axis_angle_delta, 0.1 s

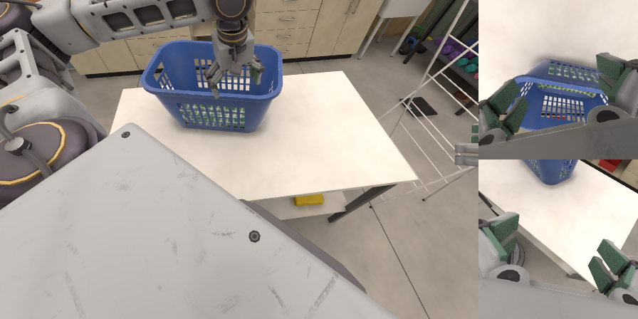R 624 -216 383, 13 72 -68, 95 -30 -13, 112. L 443 337 404, 17 12 -98, -86 51 -9, 110. Camera 81 42 747, 42 33 -85, 61 -79 0

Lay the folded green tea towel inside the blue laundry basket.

done
